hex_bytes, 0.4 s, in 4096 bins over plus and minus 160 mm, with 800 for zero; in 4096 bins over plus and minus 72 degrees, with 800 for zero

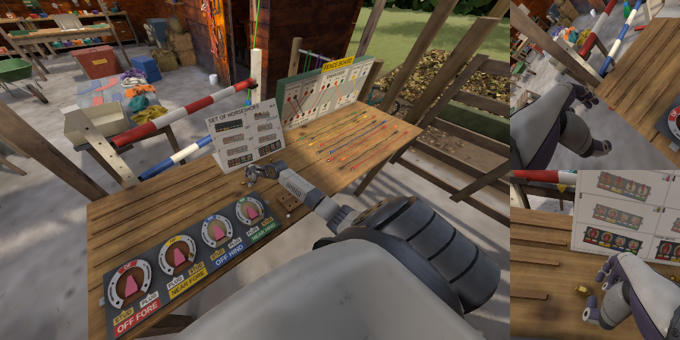R -42 691 541, -45 88 -13, -33 -3 94, 14, tips 17 26 106, 17 67 108, 6 44 74, -10 40 66, -21 39 60. L -599 377 99, 0 100 0, 23 0 -97, 67, tips 15 -6 124, 24 -87 126, 6 -88 125, -10 -41 66, -22 -39 60. Base. Camera 1573, 0 75 67, 100 0 0

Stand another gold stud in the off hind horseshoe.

8627FC844800800800DA48008008008008008008008008008008008008008008008008008008008008004E1800800800800800800800800800800800800800800800800800800
